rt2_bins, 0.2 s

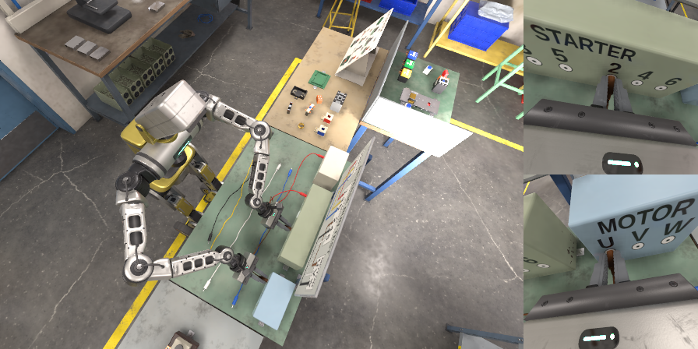R 621 -264 65, 83 1 -56, 1 -100 0, 12. L 620 -24 64, 83 1 -56, 1 -100 0, 12. Base. Camera 589 -338 1154, -16 40 -90, 89 46 5

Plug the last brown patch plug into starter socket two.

0 129 128 128 128 128 129 194 129 128 128 128 128 128 194 128 128 128
